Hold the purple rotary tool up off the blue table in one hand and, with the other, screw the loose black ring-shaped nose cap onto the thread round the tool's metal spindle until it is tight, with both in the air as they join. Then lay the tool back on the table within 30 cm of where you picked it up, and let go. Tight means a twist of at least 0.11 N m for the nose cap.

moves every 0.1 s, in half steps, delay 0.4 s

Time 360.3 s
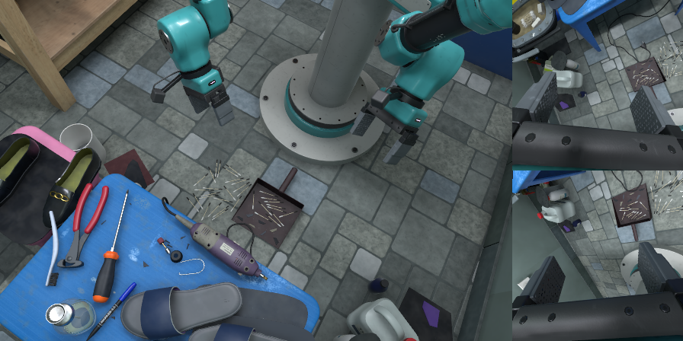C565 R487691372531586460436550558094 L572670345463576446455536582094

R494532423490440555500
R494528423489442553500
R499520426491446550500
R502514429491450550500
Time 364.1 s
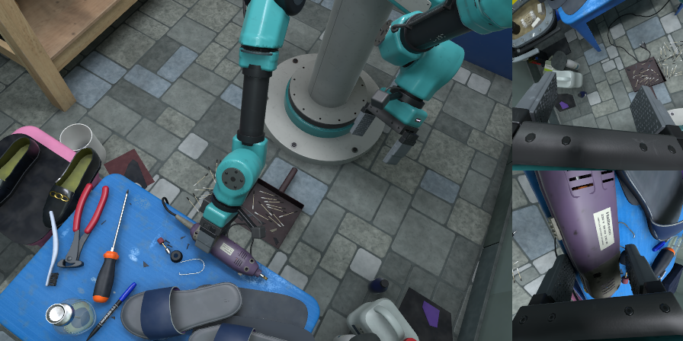C565 R486722307469577444458436436062 L572670345463576447455536582094

hold
hold
hold
hold
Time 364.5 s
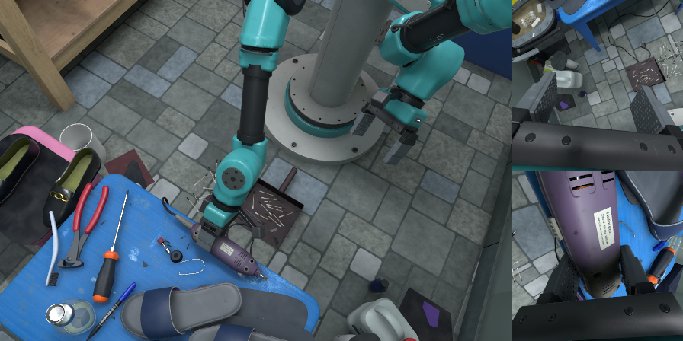C565 R486722307469576444458436436053 L572670345463576447455536582094

hold
hold
hold
hold
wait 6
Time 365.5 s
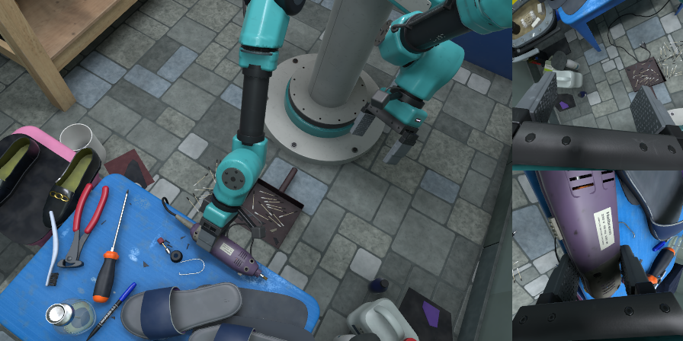C565 R486722307469576444458436436053 L572670345463576447455536582094

hold
hold
hold
hold
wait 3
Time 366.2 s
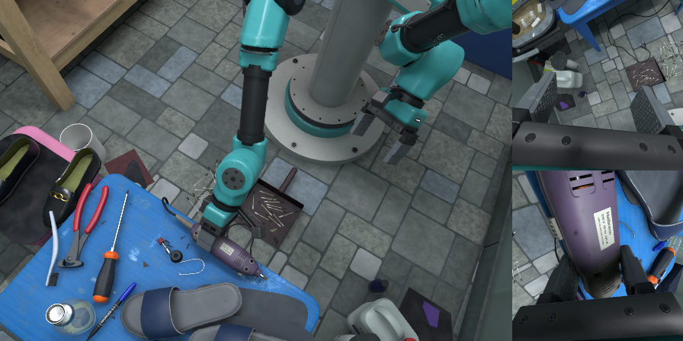C565 R486722307469576444458436436053 L572670345463576447455536582094

hold
hold
hold
hold
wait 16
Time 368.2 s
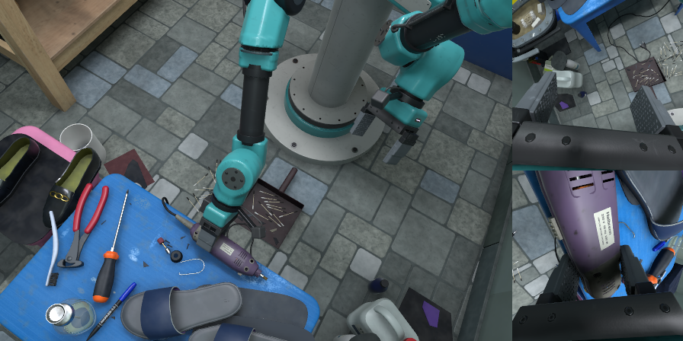C565 R486722307469576444458436436053 L572670345463576447455536582094

hold
hold
hold
hold
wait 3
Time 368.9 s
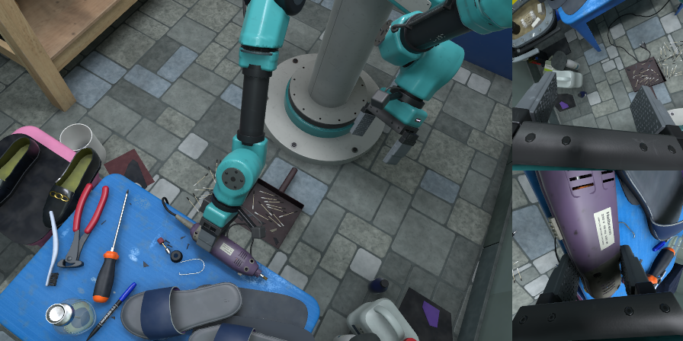C565 R486722307469576444458436436053 L572670345463576447455536582094

hold
hold
hold
hold
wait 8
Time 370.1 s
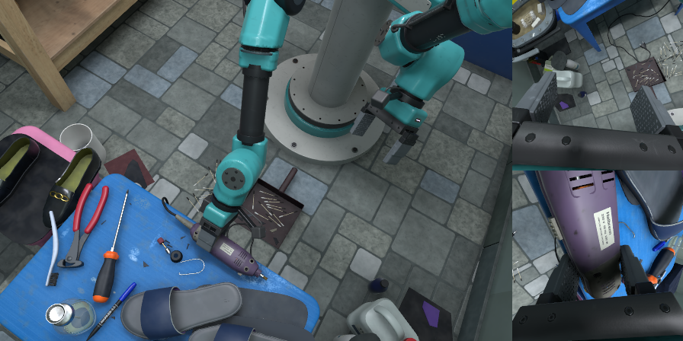C565 R486722307469576444458436436053 L572670345463576447455536582094

hold
hold
hold
hold
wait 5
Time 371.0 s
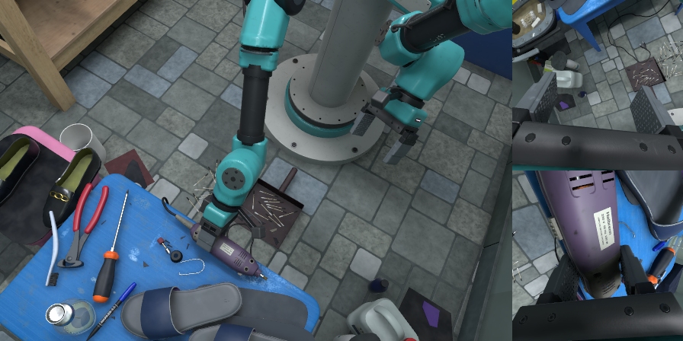C565 R486722307469576444458436436053 L572670345463576447455536582094

hold
hold
hold
hold
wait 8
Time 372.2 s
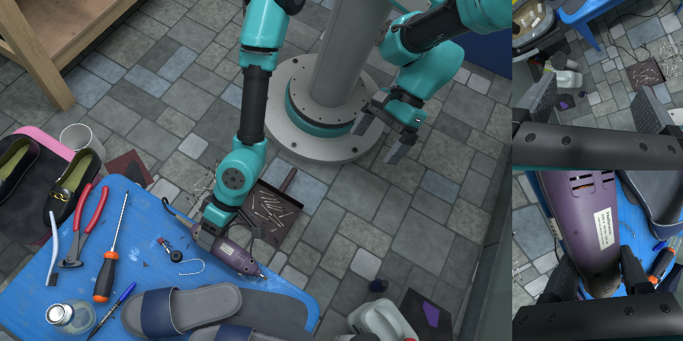C565 R486722307469576444458436436053 L572670345463576447455536582094

hold
R501490504
R505474509
R509446516
R513426525
R500422537491508506500
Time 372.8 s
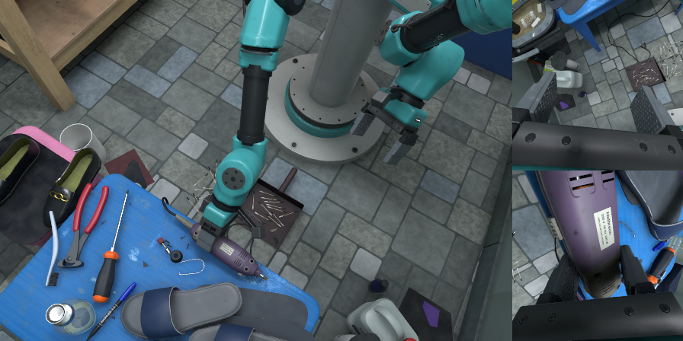C565 R486722307469576444458436436053 L572670345463576447455536582094

R480432547482518517500
R465438553473528524500 L493502498500500500460
R452438561465536532500 L475510490501498502460
R444440567456540537500 L451520480504494505460
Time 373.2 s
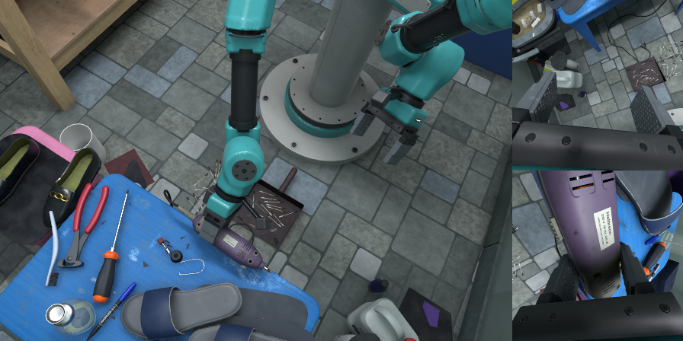C565 R488713311468576444458435436053 L572670345463576447455536582094

R441444572448542531500 L425530468504492507460
R443448571442542522500 L407536461505490509461
R449452566438536508500 L402538458505490509500
R453458563434530499500 L401538456505490509500
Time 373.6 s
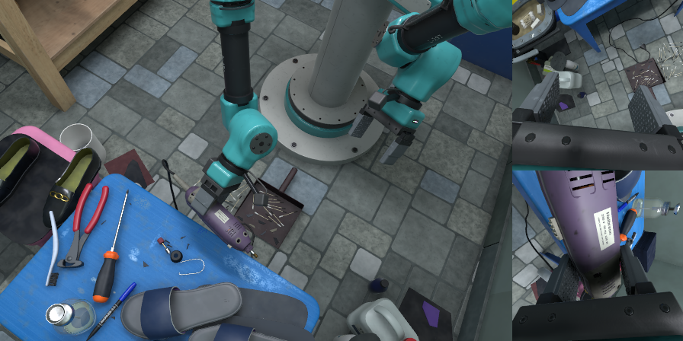C565 R482700323445558440461419457053 L570671344463576446454535582084

R456462558431526492500 L402538458505490509500
R459466555430522486500 L400538459505490511500
R462470550429518482500 L400538459505490511500
R465474547428516480500 L402538458505492509500
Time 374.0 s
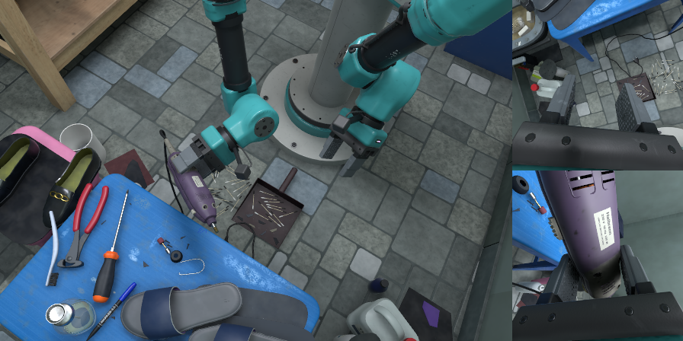C565 R469688340419521445468406512053 L549680335462575446446529579044

R467476546430514480500 L402538458505492509500
R468476544430510480500 L404538460505490511500
R468478544430510478500 L402538458505490511500
R470478541434510479500 L399538457505490509500
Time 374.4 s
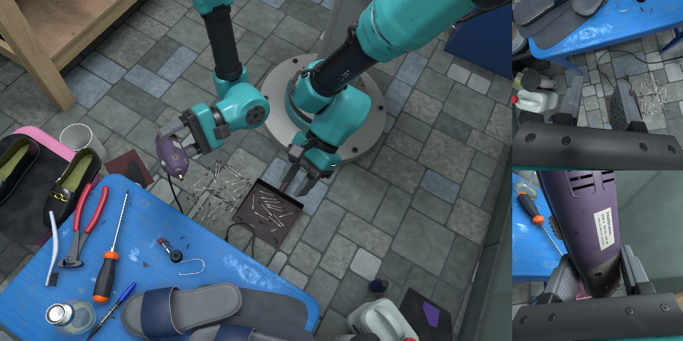C565 R462682350413505451464425556053 L530688327460574446439523576036

R477482531448508485500 L404538460505490509500
R483488521464504489500 L402538460505490509500
R491494511482502495500 L404538458505490509500
R497496503 L406538459505492509500
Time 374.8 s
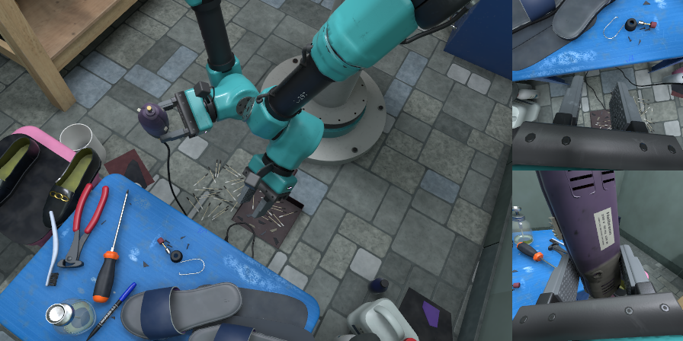C565 R455678360409496458461471588053 L508696317459573446432515572036

L417534462505492509500
L427530466504492507500
L438526471502494508500
L455518479502496506500
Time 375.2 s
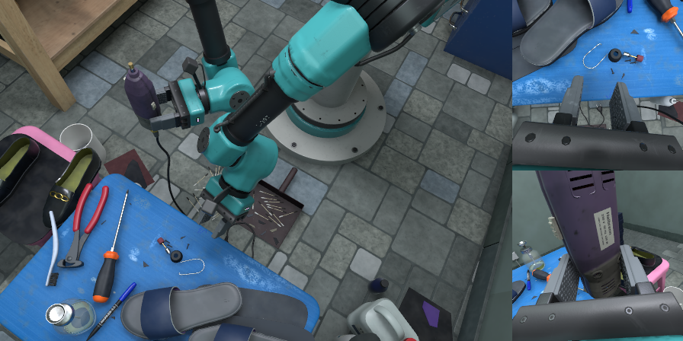C565 R451676365407494463463500593053 L487705308458572445426508566036

L472510487
L490504494501500502500
hold
hold
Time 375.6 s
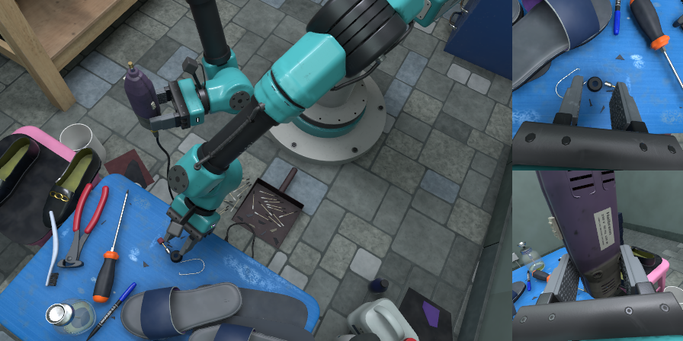C565 R451676365407494464463500593053 L470711301457571444422502562036

hold
hold
L500500500
hold
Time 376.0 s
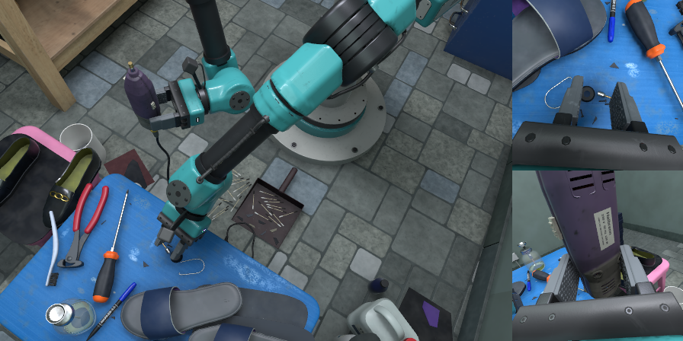C565 R451676365407494463463500593053 L467713299457571444421500561036

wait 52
L503512495
L503526489
L504536484
L504534484
L501532489
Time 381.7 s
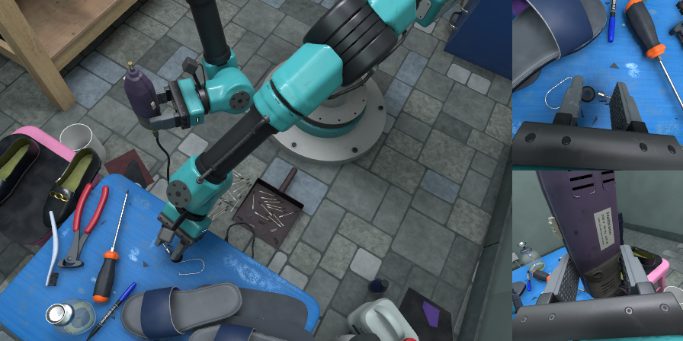C565 R451676365407494463463500593053 L467713299456571444421500561036

L498524492
L496516495
L497508497
hold
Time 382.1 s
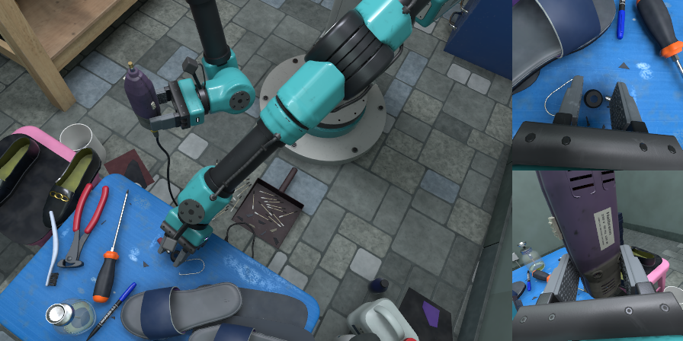C565 R451676365407494463463500593053 L467720296457571444421500561036

L499500498
hold
L502500499500500500485
hold
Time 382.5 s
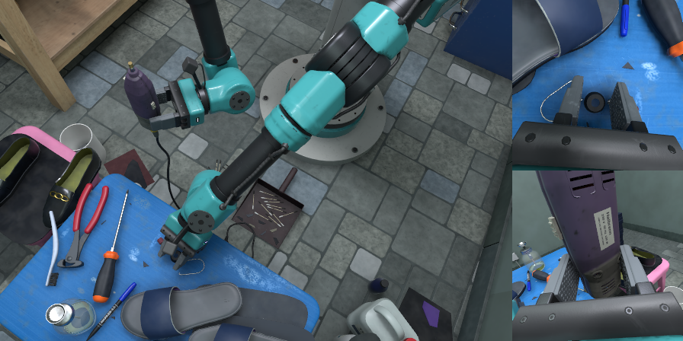C565 R451676365407494463463500593053 L467723295457571444421500561036

L500500500
hold
hold
L500500500500500500497
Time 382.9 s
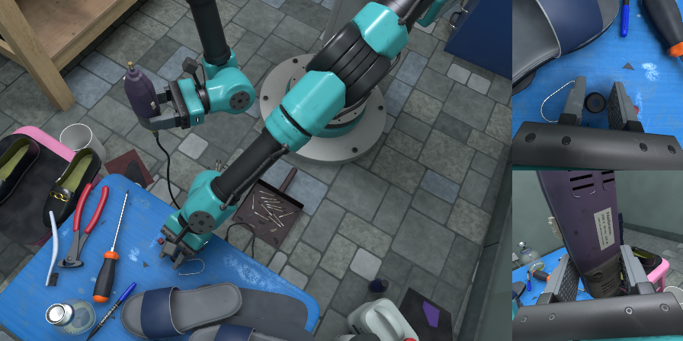C565 R451676365407494463463500593053 L467723295456571444421500561026

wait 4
L500488500
L503472503
L503442512500502500500
L506416521500504500500
L503396532500510500500
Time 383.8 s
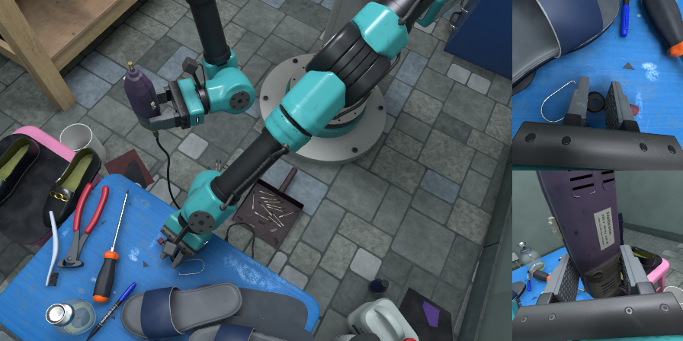C565 R451676365407494463463500593053 L467723295457571444421500561024

L502398545499514498500
L500398552499518498500
L499396556502520499500
L499396558502520499500
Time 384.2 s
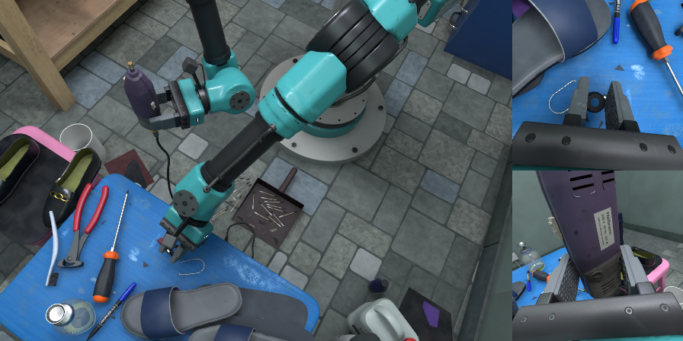C565 R451676365407494464463500593053 L468711297455570445422500563024

L499396558499522498500
L499398558499522498500
L499400558500520500500
L500396560500520500500
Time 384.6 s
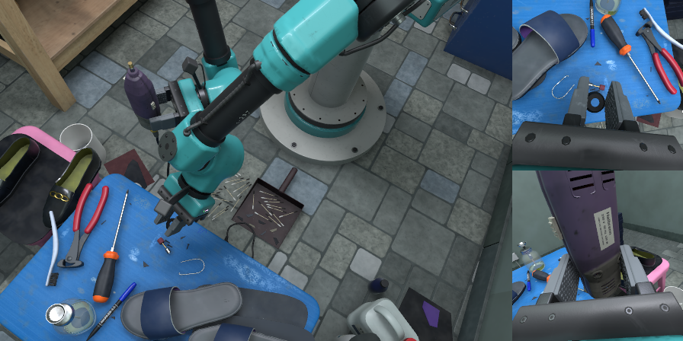C565 R451676365407494463463500593053 L468690307449570451431500572024

L499400558502522499500
L497398559502522499500
L496402561500520500500
L494404568500520500500
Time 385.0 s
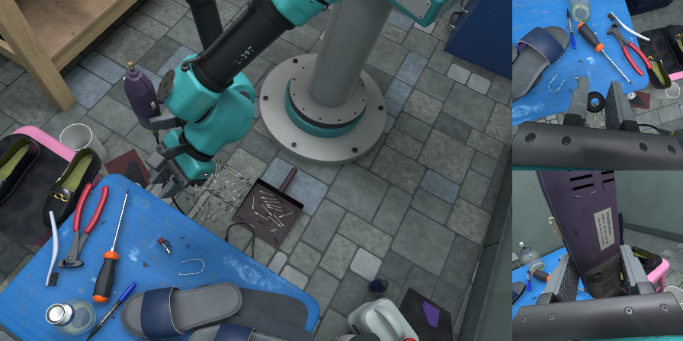C565 R451676365407494463463500593053 L467667320442570459443500582024

L489414575501520498500
L482426586499518498500
L475438592500514500500
L470456595502510499500
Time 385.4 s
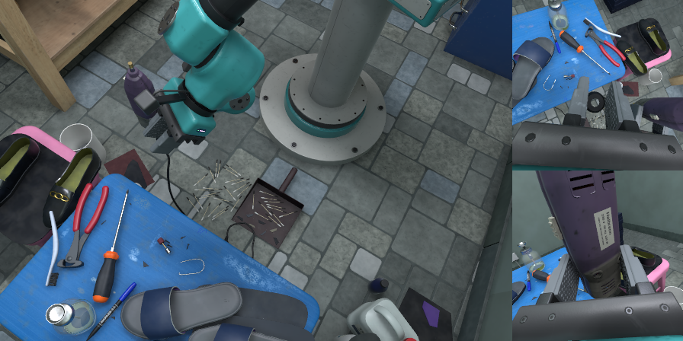C565 R451676365407494463463500593053 L467645332436570469456500590024

L470478587502506499500
L475492567
L483498544
L493500519
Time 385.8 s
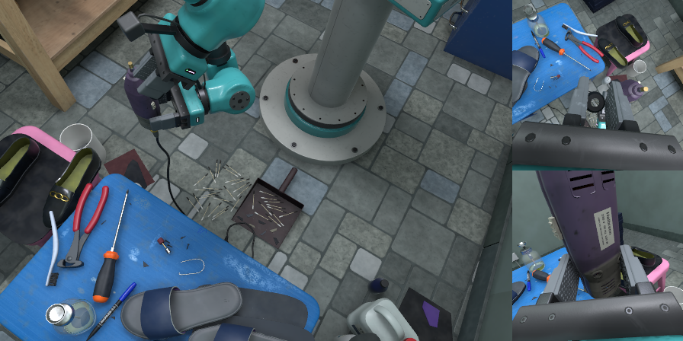C565 R451676365407494464463500593053 L463629350433570476467501595023

hold
hold
hold
hold
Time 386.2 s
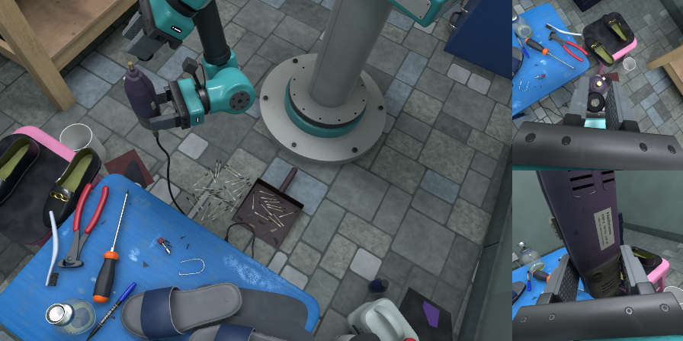C565 R451676365407494463463500593053 L457626364433571479470500595023

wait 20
L493502498
L484504496
L478506494
L473508493
L475516492
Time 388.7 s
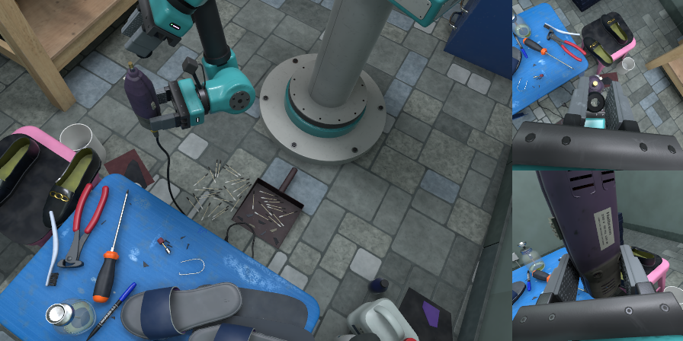C565 R451676365407494463463500593053 L457626365433571479470500595023

L481524493
L491528496
L498530499
L500528500
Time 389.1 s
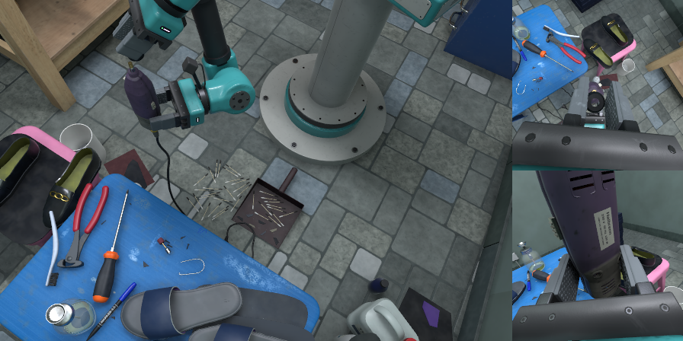C565 R451676365407494463463500593053 L452628364433571479470500595023

L500526500
L500518500
L500510500
hold
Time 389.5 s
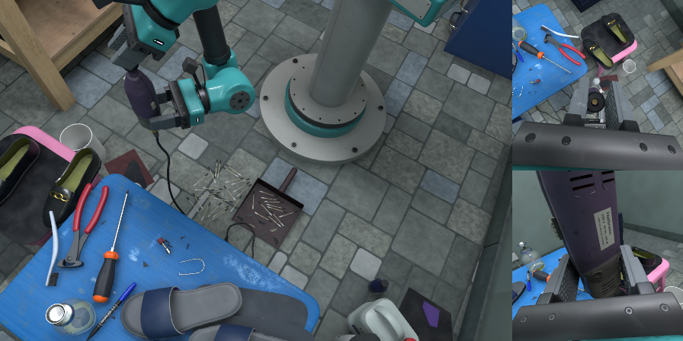C565 R451676365407494463463500593053 L450633363433571479470500595023

L501506502
hold
hold
hold
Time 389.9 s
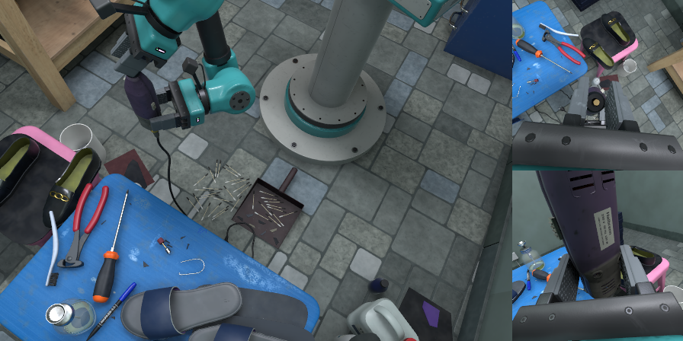C565 R451676365407494463463500593053 L450637363432571479470500595024

hold
hold
hold
hold
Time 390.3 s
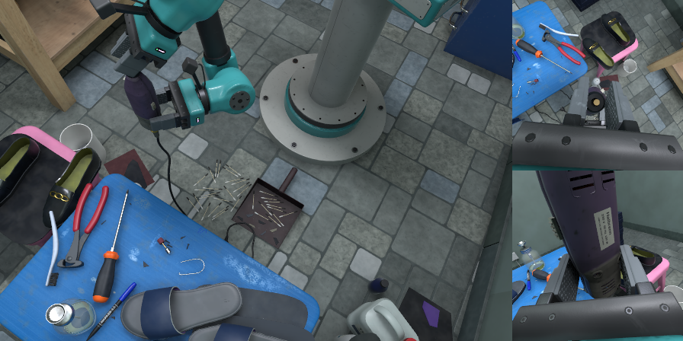C565 R451676365407494463463500593053 L450637363432571479470500595024

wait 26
L501506502500500500523
hold
hold
L500500500
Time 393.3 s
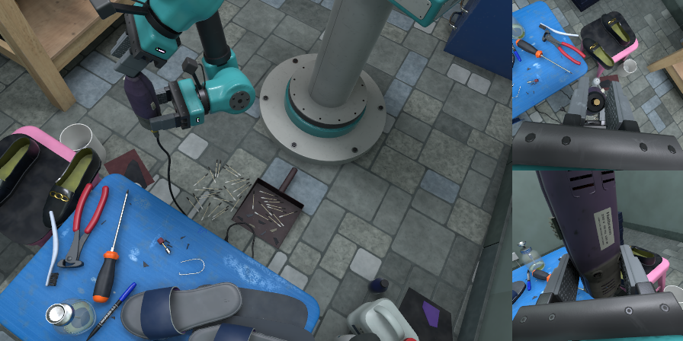C565 R451676365407494464463500593053 L450637363432571479470500595024

hold
hold
L502500499499500498500
L502502499501500496500
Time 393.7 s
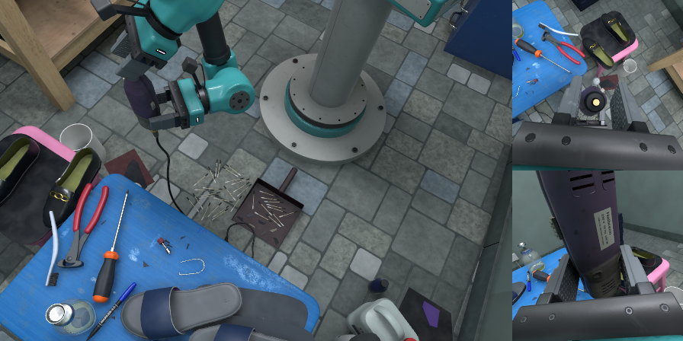C565 R451675365407494464463500593053 L450637363432571479470500595042

L502504499502500493500
L504506501502500491500
L502504501504500491500
L500500500505502488500
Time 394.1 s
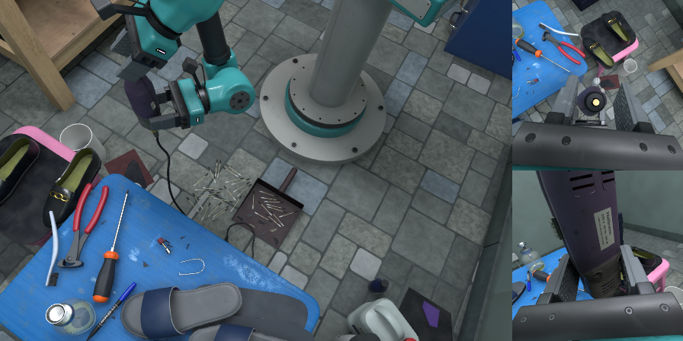C565 R451676365407494463463500593053 L450637363433571479470500595047

L499502498505502486500
L502502499506502484500
L502504501508500483500
L504506499509498479500
